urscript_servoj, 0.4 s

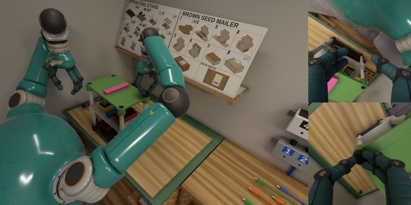R joints 147 49 -78 77 120 -108 -83, 487 -50 337, 1 1 -100, -86 51 0, 10, tips 0 -14 145, 12 13 146, -12 13 146. L joints 160 58 -54 114 151 -108 52, 199 82 393, 1 2 -100, -51 86 1, 43, tips 0 31 145, 12 -29 147, -12 -30 147. Torso joints 375. Base. Camera -32 -547 768, 63 54 -57, 69 -72 8
servoj([2.5693, 0.8469, -1.3583, 1.3426, 2.0923, -1.8801, -1.4538]) # right
rq_move(235) # right
set_thumb([0.000, -0.014, 0.145]) # right
set_index([0.012, 0.013, 0.146]) # right
set_middle([-0.012, 0.013, 0.146]) # right
servoj([2.7849, 1.0167, -0.9469, 1.9903, 2.6411, -1.8772, 0.9010]) # left
rq_move(168) # left
set_thumb([0.000, 0.031, 0.145]) # left
set_index([0.012, -0.029, 0.147]) # left
set_middle([-0.012, -0.030, 0.147]) # left
set_torso([0.375])
set_base([0.000, 0.000, 0.0000])

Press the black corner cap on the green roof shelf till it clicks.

servoj([2.5385, 0.8555, -1.3593, 1.3824, 2.0781, -1.8508, -1.4403]) # right
rq_move(224) # right
set_thumb([0.000, -0.016, 0.146]) # right
set_index([0.012, 0.016, 0.147]) # right
set_middle([-0.012, 0.016, 0.147]) # right
servoj([2.7820, 1.0164, -0.9485, 1.9873, 2.6380, -1.8798, 0.8974]) # left
set_thumb([0.000, 0.031, 0.146]) # left
set_index([0.012, -0.030, 0.147]) # left
